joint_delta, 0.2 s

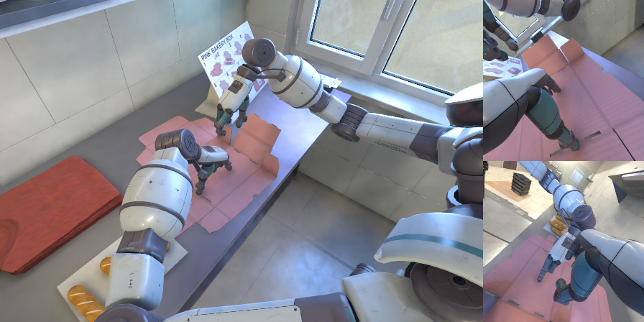R joints 94 19 -38 94 86 -92 -36, 729 49 163, -1 13 -99, -9 99 13, 34, tips 23 21 138, 23 95 139, 8 54 93. L joints 101 52 -70 104 99 -65 -42, 700 143 17, 1 0 -100, -8 100 0, 85, tips 22 14 151, 22 -130 153, 9 -55 93. Torso joints 289. Camera 238 505 738, 47 -49 -73, -69 -72 4

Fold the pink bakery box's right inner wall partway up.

R500499500494500500496500t500500499i500500500m500500500 L489499500494505512489485t500494501i500497498m500500500
